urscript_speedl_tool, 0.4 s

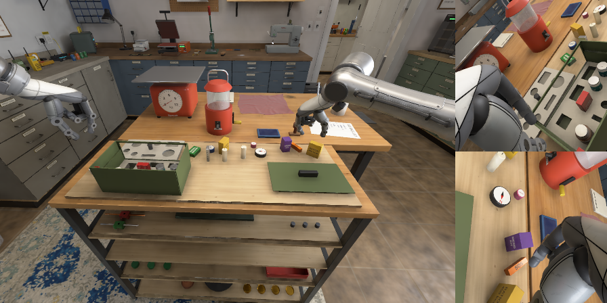R 294 341 576, 35 93 8, -74 22 64, 34, tips 13 16 134, 17 85 136, 7 47 80, -11 43 71. L -382 255 436, 0 100 0, -51 0 -86, 10, tips 15 -32 134, 16 -70 136, 7 -47 80, -11 -44 71. Base. Head 3 36. Camera 1300, 0 59 81, 100 0 0

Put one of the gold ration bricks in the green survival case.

speedl(in_tool([-0.028, -0.026, 0.095, 0.03, -0.11, -0.03]), a=5) # right
rq_move(173) # right
set_thumb([0.000, 0.000, 0.000]) # right
set_index([0.000, 0.000, 0.000]) # right
set_middle([0.000, 0.000, 0.000]) # right
set_ring([0.000, 0.000, 0.000]) # right
speedl(in_tool([0.001, 0.000, -0.001, 0.00, 0.00, 0.00]), a=5) # left
rq_move(232) # left
set_thumb([0.000, 0.000, 0.000]) # left
set_index([0.000, 0.000, 0.000]) # left
set_middle([0.000, 0.000, 0.000]) # left
set_ring([0.000, 0.000, 0.000]) # left
set_base([0.000, 0.000, 0.000])
set_head([0.00, 0.00])
